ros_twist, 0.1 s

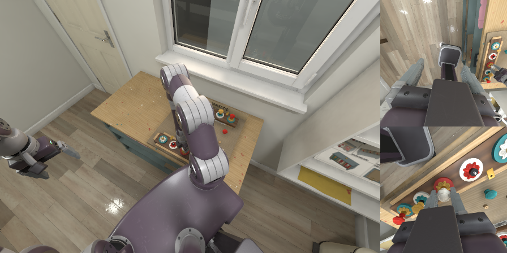R 284 -269 89, 0 0 -100, 99 -10 0, 34. L 415 177 412, 0 0 -100, 0 -100 0, 94. Base. Head -43 57. Camera -6 -48 904, 40 -37 -84, -68 -73 0

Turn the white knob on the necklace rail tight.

right_twist: {linear: {x: 0.001, y: 0.000, z: 0.000}, angular: {x: 0.03, y: 0.04, z: -2.05}}
right_gripper: {position: 0.030}
left_twist: {linear: {x: 0.000, y: 0.000, z: 0.000}, angular: {x: 0.00, y: 0.00, z: 0.00}}
left_gripper: {position: 0.094}
cmd_vel: {linear: {x: 0.000, y: 0.000}, angular: {z: 0.00}}
head: {pan: 0.00, tilt: 0.00}
